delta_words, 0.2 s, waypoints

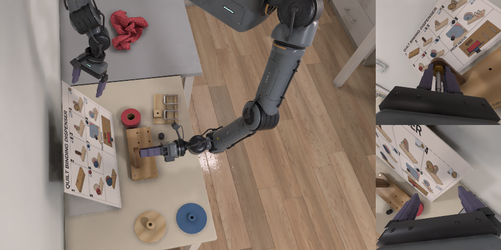R -277 1066 755, -28 91 -31, -87 -11 48, 94. L -62 1187 550, -98 -1 -20, -11 84 54, 27. Base. Camera 1299, 8 87 49, 100 -9 0

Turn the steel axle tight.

R right 0 L right 1 away 1 tipaway 0 open 15 B500500500
